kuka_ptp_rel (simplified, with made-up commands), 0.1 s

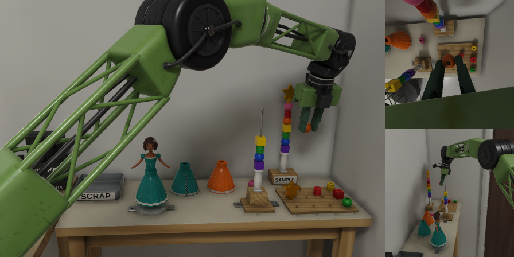R joints 5 47 53 14 74 -69, 1085 -34 185, 13 22 -97, 87 -49 0, 25. Torso joints 411. Base. Camera 173 -495 465, 68 68 -27, 71 -70 1

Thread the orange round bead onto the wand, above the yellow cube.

PTP_REL {A1 -0.17, A2 -1.99, A3 1.79, A4 -0.46, A5 -0.73, A6 3.72}
GRIP(20.1)
